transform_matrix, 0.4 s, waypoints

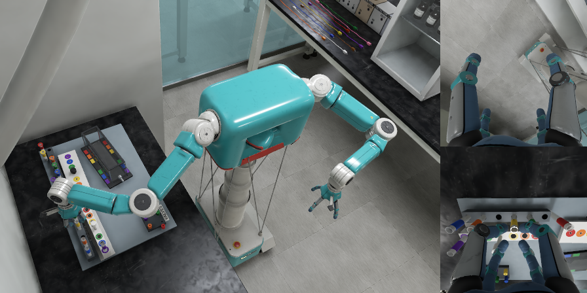R -11 -780 125, 0 1 -100, -71 71 1, 30, tips 0 -22 123, 21 0 123, 0 21 123, -22 0 123. L 394 144 152, 0 0 -100, 0 -100 0, 126, tips 0 73 123, 73 0 123, 0 -73 123, -73 0 123. Base. Camera 780 -725 1483, -50 37 -79, 49 86 9
right matrix: -0.706 -0.709 0.001 -0.011 -0.709 0.706 0.008 -0.780 -0.006 0.005 -1.000 0.125; gripper: 0.030; thumb: 0.000 -0.022 0.123; index: 0.021 0.000 0.123; middle: 0.000 0.021 0.123; ring: -0.022 0.000 0.123
left matrix: 1.000 0.000 -0.002 0.394 0.000 -1.000 0.000 0.144 -0.002 0.000 -1.000 0.152; gripper: 0.126; thumb: 0.000 0.073 0.123; index: 0.073 0.000 0.123; middle: 0.000 -0.073 0.123; ring: -0.073 0.000 0.123
base: 0.000 0.000 0.000

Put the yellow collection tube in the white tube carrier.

right matrix: -0.706 -0.708 0.000 -0.012 -0.708 0.706 0.008 -0.780 -0.006 0.006 -1.000 0.117; gripper: 0.029; thumb: 0.000 -0.021 0.123; index: 0.022 0.000 0.123; ring: -0.021 0.000 0.123
left matrix: 1.000 0.000 -0.001 0.394 0.000 -1.000 0.000 0.144 -0.001 0.000 -1.000 0.152
